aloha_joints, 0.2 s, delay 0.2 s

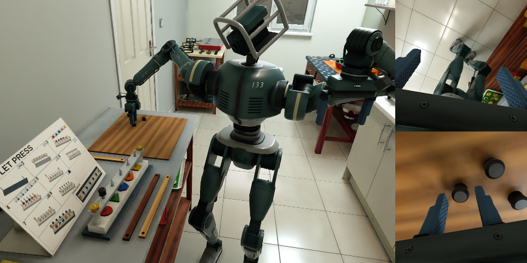R joints 66 134 -115 92 -69 49 19, -16 -662 41, 1 0 -100, -96 -29 -1, 40. L joints 157 66 -120 104 -57 115 -111, 336 351 424, 0 0 -100, 50 -86 0, 110. Torso joints 393. Base. Camera 1129 290 740, -80 -38 -47, -44 90 3
[2.735, 1.145, -2.097, 1.811, -0.992, 2.005, -1.942, 1.00, 1.158, 2.337, -2.010, 1.597, -1.207, 0.850, 0.326, 0.36, 0.393, 0.000, 0.000, 0.000]

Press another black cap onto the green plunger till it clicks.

[2.735, 1.145, -2.097, 1.811, -0.992, 2.005, -1.942, 1.00, 1.179, 2.310, -2.055, 1.581, -1.211, 0.816, 0.329, 0.36, 0.393, 0.000, 0.000, 0.000]
